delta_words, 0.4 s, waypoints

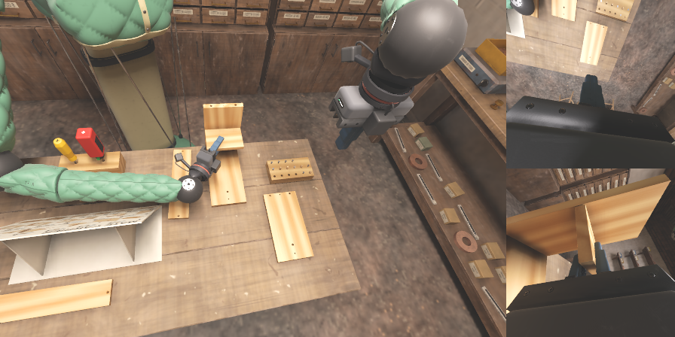R -24 711 528, 40 -2 91, 0 -100 -2, 16. L 223 357 288, 0 100 0, 98 0 18, 0. Base. Camera 868, 11 85 51, 99 -13 0

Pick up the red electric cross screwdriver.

R up 1 away 1 tipaway 0 close 16 L left 31 down 14 away 10 cw 5 open 40 B500500500
